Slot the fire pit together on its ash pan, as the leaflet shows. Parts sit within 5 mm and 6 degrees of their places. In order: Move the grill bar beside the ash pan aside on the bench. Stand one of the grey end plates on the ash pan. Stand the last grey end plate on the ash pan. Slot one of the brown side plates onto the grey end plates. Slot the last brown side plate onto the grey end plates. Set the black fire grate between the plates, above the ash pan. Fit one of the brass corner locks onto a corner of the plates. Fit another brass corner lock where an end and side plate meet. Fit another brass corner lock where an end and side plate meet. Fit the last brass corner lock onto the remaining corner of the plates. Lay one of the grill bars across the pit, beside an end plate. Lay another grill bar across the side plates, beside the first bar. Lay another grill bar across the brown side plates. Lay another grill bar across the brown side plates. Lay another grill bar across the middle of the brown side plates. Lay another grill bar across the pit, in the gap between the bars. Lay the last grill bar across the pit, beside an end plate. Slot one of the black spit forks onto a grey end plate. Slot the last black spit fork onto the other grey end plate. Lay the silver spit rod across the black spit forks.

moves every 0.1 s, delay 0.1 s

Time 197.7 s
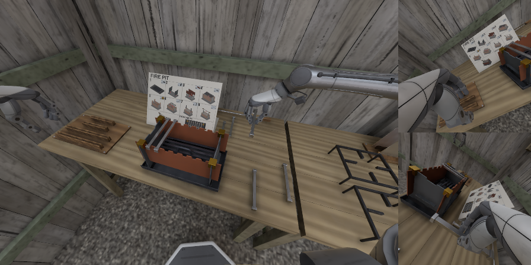C546 R561607367499600495406501533006t516537634i524560636m506560635r489560630e640539296 L383578335500600500480500402039t514477634i525422635m507421636r489421631e355519225

R452482476t500525490
R452482476500499500500t500525490e486491516
R452483476500499500500t500525490e484491518
R453483476500499501500t500525490e481493520
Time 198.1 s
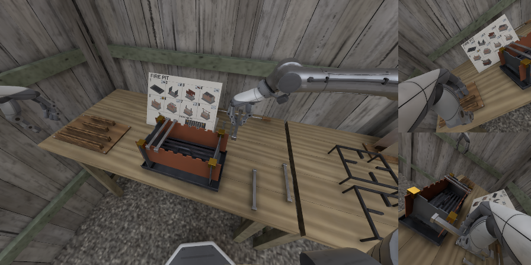C546 R541600358499600494405501532006t516537634i524560636m506560635r489560630e636536301 L383578335500600500480500402039t514477634i525422635m507421636r489421631e354519225

R453482476t500525490
R453483476500499501500t500525490
R452486475t500525490
R454492476499499501500t500525490
